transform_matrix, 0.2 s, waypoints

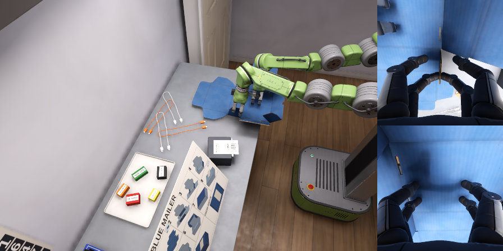R 606 -39 18, 1 1 -100, -3 100 1, 80, tips 19 -48 147, 18 48 147, -18 48 146, -18 -48 146. L 688 116 65, 7 1 -100, -4 100 1, 46, tips 19 31 147, 18 -31 146, -18 -7 141, -18 7 141. Base. Camera 579 966 1036, 27 -55 -79, -94 -32 -9
right matrix: -0.999 -0.031 0.011 0.606 -0.031 0.999 0.008 -0.039 -0.012 0.008 -1.000 0.018; gripper: 0.080; thumb: 0.019 -0.048 0.147; index: 0.018 0.048 0.147; middle: -0.018 0.048 0.146; ring: -0.018 -0.048 0.146
left matrix: -0.996 -0.039 0.075 0.688 -0.038 0.999 0.011 0.116 -0.075 0.008 -0.997 0.065; gripper: 0.046; thumb: 0.019 0.031 0.147; index: 0.018 -0.031 0.146; middle: -0.018 -0.007 0.141; ring: -0.018 0.007 0.141
base: 0.000 0.000 0.000

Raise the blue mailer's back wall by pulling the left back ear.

right matrix: -1.000 -0.031 0.005 0.604 -0.031 1.000 0.003 -0.039 -0.006 0.003 -1.000 0.007; gripper: 0.082; index: 0.018 0.050 0.147; middle: -0.018 0.048 0.147; ring: -0.018 -0.044 0.147
left matrix: -0.997 -0.039 0.070 0.671 -0.038 0.999 0.011 0.116 -0.071 0.008 -0.997 0.071; thumb: 0.019 0.031 0.146; index: 0.018 -0.030 0.147; middle: -0.018 0.004 0.136; ring: -0.018 -0.003 0.136
